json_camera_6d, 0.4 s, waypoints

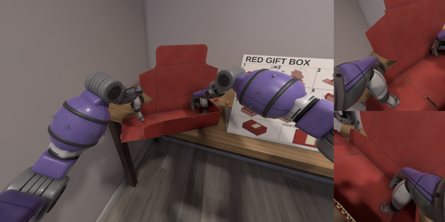R 146 5 582, 0 83 56, -47 -50 73, 34, tips 15 13 124, 15 80 125, 6 43 74, -10 40 66. L -101 1 526, 27 71 65, 4 67 -74, 51, tips 15 -2 124, 15 -92 125, 6 -44 74, -10 -40 66. Base. Head 6 34. Camera 349, 0 -83 -56
{"right": {"position": [0.146, 0.005, 0.582], "rotation": [-0.884, 0.262, -0.388, -0.468, -0.500, 0.729], "gripper": 0.034, "thumb": [0.015, 0.013, 0.124], "index": [0.015, 0.080, 0.125], "middle": [0.006, 0.043, 0.074], "ring": [-0.010, 0.040, 0.066]}, "left": {"position": [-0.101, 0.001, 0.526], "rotation": [0.962, -0.229, -0.148, 0.044, 0.666, -0.744], "gripper": 0.051, "thumb": [0.015, -0.002, 0.124], "index": [0.015, -0.092, 0.125], "middle": [0.006, -0.044, 0.074], "ring": [-0.010, -0.040, 0.066]}, "base": [0.000, 0.000, 0.000], "head": [0.099, 0.600]}

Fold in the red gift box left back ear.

{"right": {"position": [0.147, 0.012, 0.587], "rotation": [-0.884, 0.264, -0.386, -0.467, -0.501, 0.728], "gripper": 0.033, "thumb": [0.015, 0.014, 0.124], "index": [0.015, 0.081, 0.126], "middle": [0.006, 0.043, 0.074], "ring": [-0.010, 0.040, 0.066]}, "left": {"position": [-0.065, 0.015, 0.499], "rotation": [0.955, -0.283, -0.093, 0.111, 0.627, -0.771], "gripper": 0.051, "thumb": [0.015, -0.002, 0.124], "index": [0.015, -0.092, 0.125], "middle": [0.006, -0.044, 0.074], "ring": [-0.010, -0.040, 0.066]}, "base": [0.000, 0.000, 0.000], "head": [0.098, 0.600]}
